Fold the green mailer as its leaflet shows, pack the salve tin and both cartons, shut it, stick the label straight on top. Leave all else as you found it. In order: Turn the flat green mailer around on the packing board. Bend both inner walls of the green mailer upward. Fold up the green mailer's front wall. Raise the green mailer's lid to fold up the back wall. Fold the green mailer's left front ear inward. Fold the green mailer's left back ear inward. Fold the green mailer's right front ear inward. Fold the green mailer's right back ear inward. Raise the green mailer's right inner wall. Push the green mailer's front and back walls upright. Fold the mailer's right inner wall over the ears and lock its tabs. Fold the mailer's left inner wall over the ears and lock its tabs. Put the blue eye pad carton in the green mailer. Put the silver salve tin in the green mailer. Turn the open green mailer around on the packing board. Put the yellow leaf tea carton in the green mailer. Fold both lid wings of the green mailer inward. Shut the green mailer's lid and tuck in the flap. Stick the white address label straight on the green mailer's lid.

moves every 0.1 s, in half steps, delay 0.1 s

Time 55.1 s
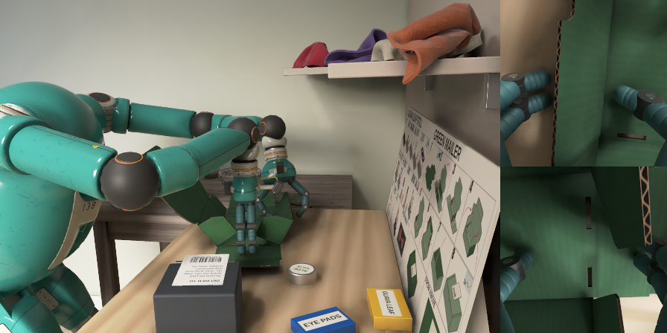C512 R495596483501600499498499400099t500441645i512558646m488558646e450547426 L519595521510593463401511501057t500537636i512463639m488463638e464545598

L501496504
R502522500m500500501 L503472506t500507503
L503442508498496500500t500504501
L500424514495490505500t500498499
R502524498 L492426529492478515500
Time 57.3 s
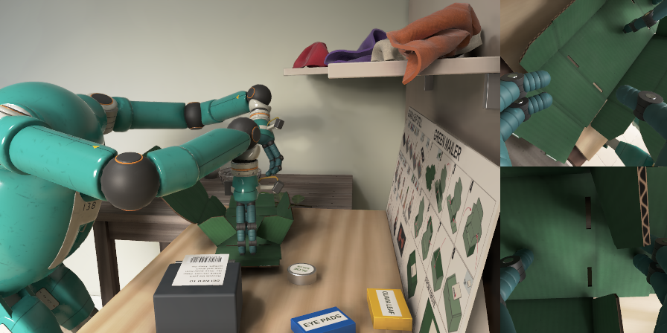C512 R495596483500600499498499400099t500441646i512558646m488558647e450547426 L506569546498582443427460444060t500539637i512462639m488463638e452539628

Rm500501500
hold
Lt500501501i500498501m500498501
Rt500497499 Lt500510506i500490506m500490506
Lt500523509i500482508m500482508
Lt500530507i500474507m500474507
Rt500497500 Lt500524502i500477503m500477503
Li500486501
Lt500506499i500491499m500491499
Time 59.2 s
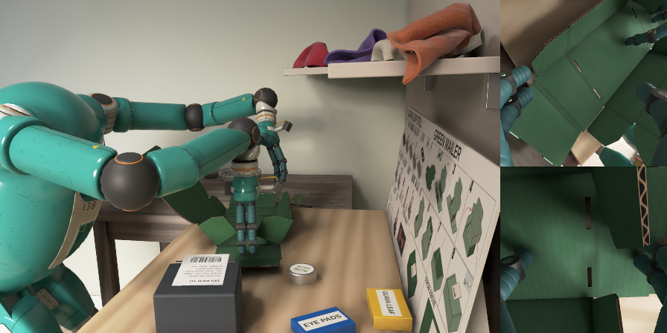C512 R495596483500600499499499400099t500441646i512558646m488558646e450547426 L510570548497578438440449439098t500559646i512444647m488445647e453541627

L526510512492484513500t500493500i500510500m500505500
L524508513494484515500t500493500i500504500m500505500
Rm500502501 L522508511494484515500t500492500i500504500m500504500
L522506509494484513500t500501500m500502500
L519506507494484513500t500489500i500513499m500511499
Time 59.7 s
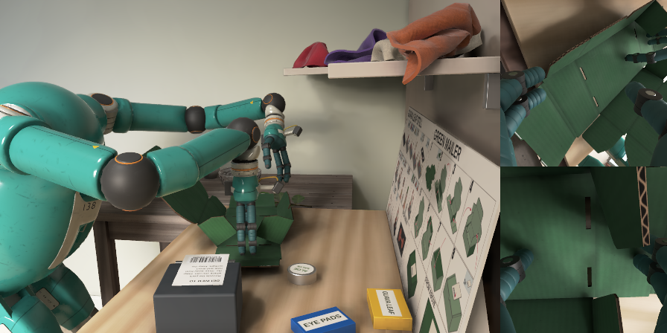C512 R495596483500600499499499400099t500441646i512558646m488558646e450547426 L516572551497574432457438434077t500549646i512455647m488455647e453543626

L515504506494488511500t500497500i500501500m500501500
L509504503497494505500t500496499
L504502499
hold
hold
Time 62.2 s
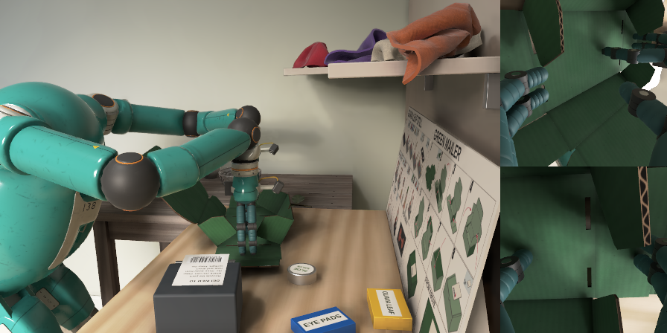C512 R495596483500600499499499400100t500440645i512558646m488558646e450547426 L496577534498571430489430430069t500544645i512458647m488457647e448546632

L453504564501484518500
Rm500499500 L447506554499482518500
R500524500t500499500 L438512533499482518500
Rt500504500i500497500m500497500 L433520510501484518500e459476534
Rt500508501i500494501m500494501 L439522487501484518500
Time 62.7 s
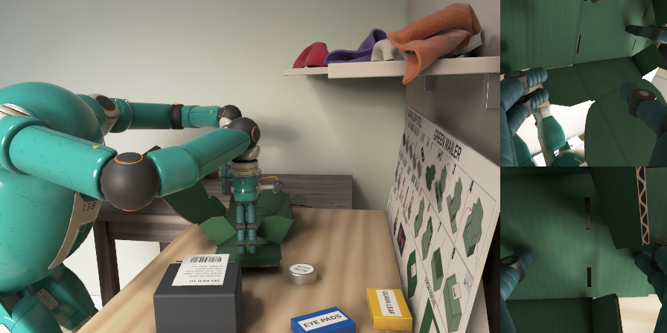C512 R495596483501600499499499400100t500440646i512558647m488559647e450547426 L483578549499571429510430430070t500544645i512457647m488457647e433541648

Rt500509501 L457520468500486516500
Rt500507501i500494501m500495501 L499506456500490512500
Rt500505501i500496501m500496501 L543492449
Rt500503501i500497500m500497500 L567482450500498502500
Ri500498500m500498500 L574482453
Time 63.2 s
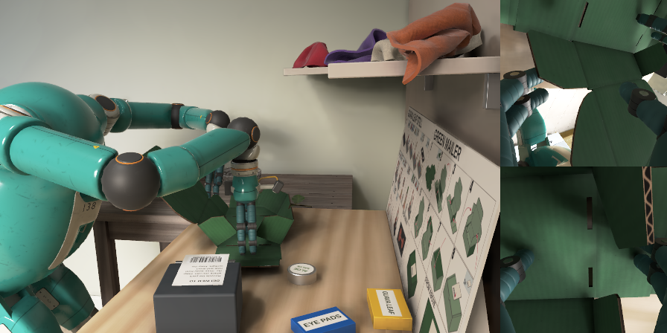C512 R495596484501600499499499400099t500442645i512558647m488559647e450547426 L475581541498571429528433432070t500544645i512457647m488457647e436541645

Rt500502501 L569488445
Ri500499500 L557500435i500502500
Rt500501500 L532510430i500503500
L506518432i500501500
L493518453
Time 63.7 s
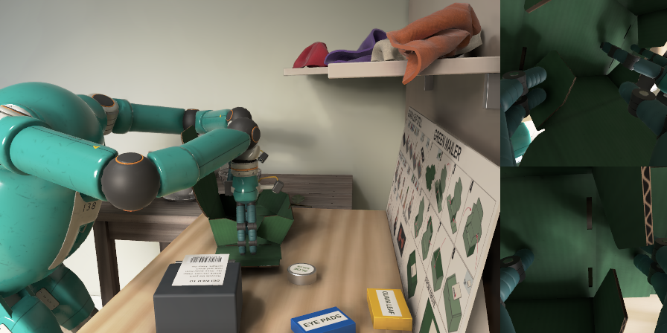C512 R495596484501600499499499400099t500442645i512558646m488558646e450547426 L490578527497571430529433431072t500544645i512456647m488454647e451545629

Rt500501501 L495512482m500502500
L519502521m500502500
L542492554
Rt500501501m500499501 L551482573500502500500
L547480582502504498500t500496500i500504500m500505500
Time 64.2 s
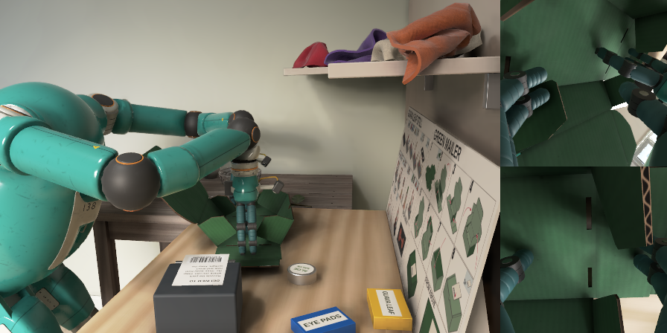C512 R495596484501600499499499400099t500441645i512557646m488558646e450547426 L493580525498571429529433432069t500544645i512457647m488458647e452546627

L530480593503508491500t500495500i500505500
L515480601502512488500t500495500i500505500m500505500
L505482604502514488500t500499500i500501500m500501500e459474551
L503490605502514488500t500493499i500505499m500506499
L503504599504514487500t500498500i500502500m500501500
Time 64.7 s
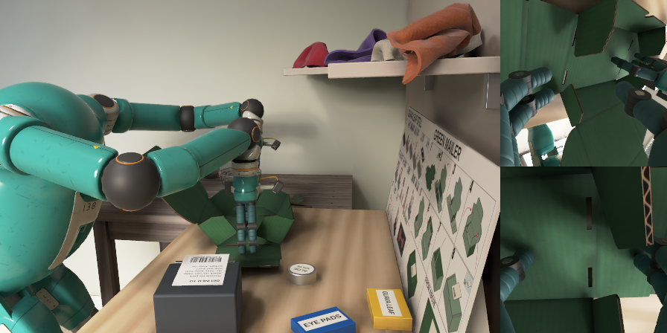C512 R495596484501600499499499400099t500441645i512557646m488558646e450547426 L500574550498572431517432429060t500539645i512462647m488463647e444541638

Rm500499500 L501522585504514487500t500493500i500505500m500505500
L498536553502514488500t500501501i500500501m500499501
L497544521502514490500m500499500
L501530504503510493500i500499500
L502512500
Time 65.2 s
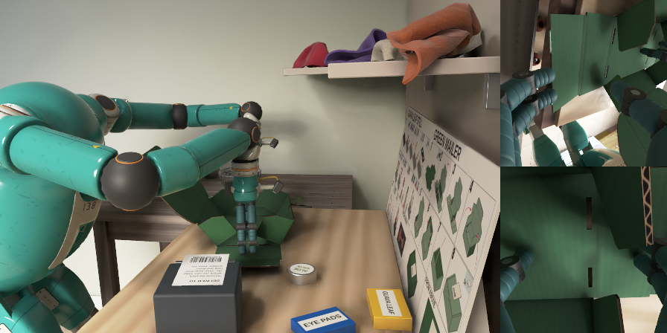C512 R495596484501600499499499400099t500441645i512557646m488558646e450547426 L499580569498574433499433426054t500536646i512464647m488465647e436541646

hold
hold
L504526499
L504548497
L502540475
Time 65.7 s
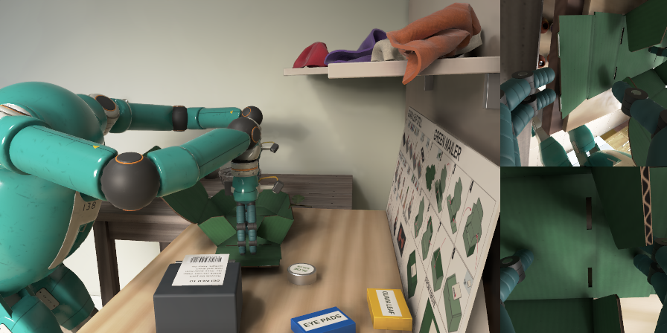C512 R495596484501600499499499400099t500441645i512557646m488558646e450547426 L499584569498574433497433426055t500537646i512464647m488464646e436543645

L501518451
L501504437
L501500439
L502496449
L501490464
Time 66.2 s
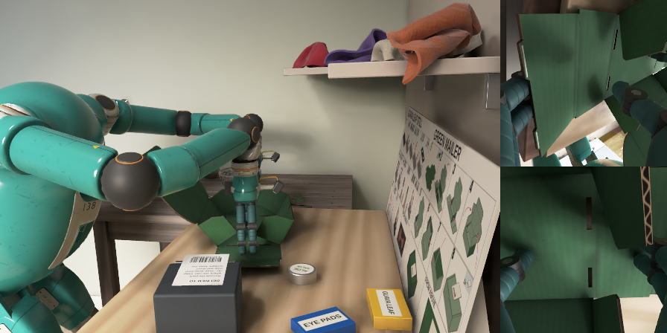C512 R495596484501600499499499400099t500441645i512557646m488558646e450547426 L499588555497574433497433426056t500537646i512464647m488464646e440547640

L501480480498500500500
L502472490496500501500
L504458483486500500500
L502448471478500499500
L502448461474500500500
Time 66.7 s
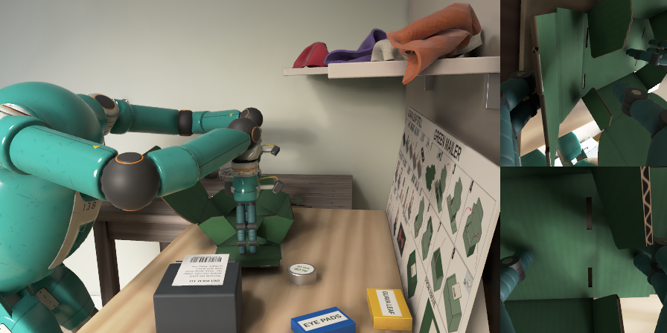C512 R495596484501600499499499400099t500441645i512557646m488558646e450547426 L499581550498571430497430429057t500537646i512463647m488463646e442546639

L503454449472500502500i500502500
L501466441472500502500m500502501e510518484
L501480437474500502500
L500494435474500500500
L501500441476498502500m500501500
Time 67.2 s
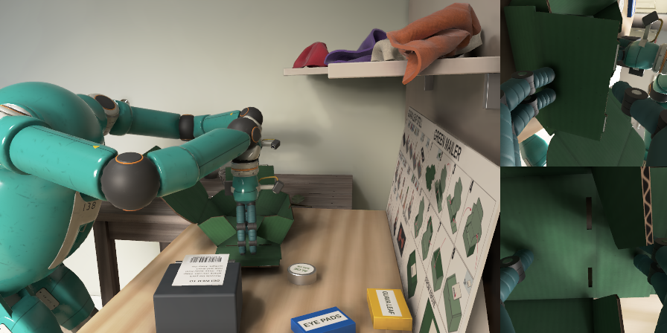C512 R495596484501600499499499400099t500441645i512557646m488558646e450547426 L498569535497550414498413450055t500537646i512464647m488464647e444550635

L503474467498498500500
L503440491520500499500i500499500
R500520498 L504416497532500499500
R500516498 L505418491536500501500
R500504498 L509448466540500500500
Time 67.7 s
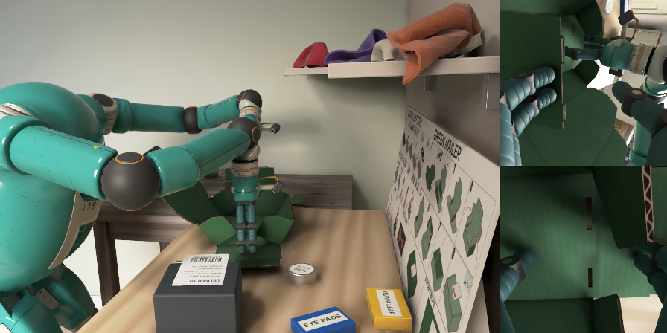C512 R495596484501600499499499400099t500441645i512557646m488558646e450547426 L498557529497556417498417444055t500537646i512464647m488465647e450543631

R499486496498496498500 L513486439544500499500m500500499
R497466494508476487500t500500501i500501500m500501500 L516512421544500497500m500499500
R495448493520456475500t500499500m500501500 L514526417544500497500m500499500
R493442491526444470500 L509548428544500499500
R494440489528440468500 L510566442546500497500
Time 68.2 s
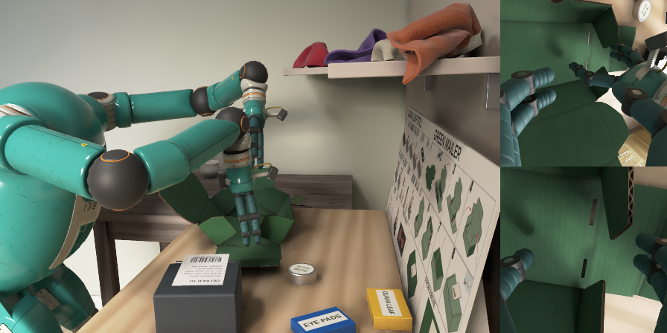C512 R495590483509599506516505401099t500441646i512557647m488558646e447544419 L501554513498584446497446416056t500537646i512464647m488464647e464526606

R494444487528438468500 L507580463546500497500
R495448479528438468500 L503584477544500497500
R492462463528440468500 L500586486544500499500
R493482451528440468500 L499584490542500498500
R495510450528438468500 L497574494528500498500
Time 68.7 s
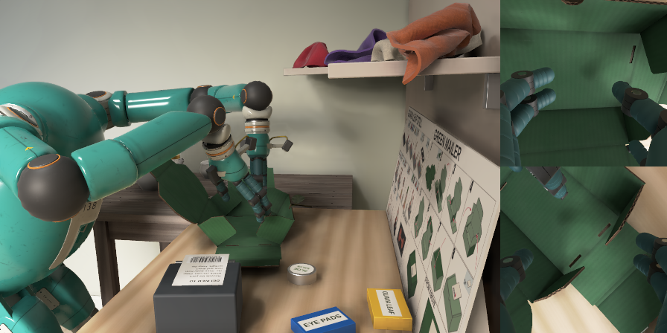C512 R493574477525586545574514434100t500441646i512558647m488558646e430542401 L503578505499599490497490401056t500537646i512464647m488464647e467524579

R496530458528438468500 L498560498514500500500
R500536474526442468500 L500546502
R502536486524450472500 L500536500
R499528494513468482500 L500528500
R500518498505486493500 L500526500
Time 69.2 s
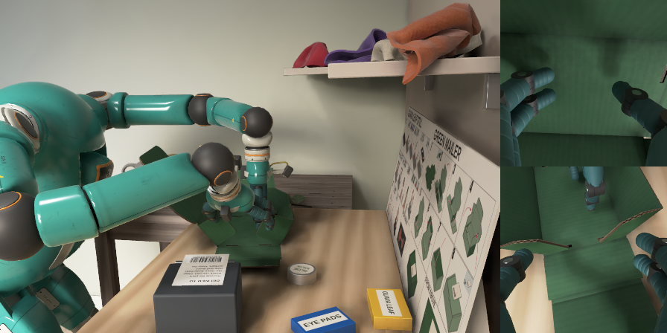C512 R492581470514565575598500481100t500441646i512558647m488558646e417554395 L502591504500600500497500400056t500537646i512464647m488464647e467530570

L500526500
L500524500
L500522500500500500500
hold
Li500501501
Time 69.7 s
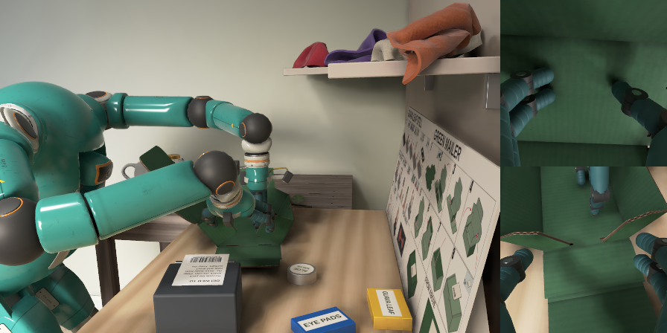C512 R492582470513564576599499484100t500441646i512558647m488558646e417556396 L503594504501600500497500400056t500537645i512463646m488464646e466532570

R502502500
Ri500501500 Lt500501500
Rt500493499i500508499m500507499
Rt500478494i500522495m500522495
Rt500468488i500534489m500534489
Rt500468484i500533486m500533486
Rt500477485i500525486m500524486 Lm500500501
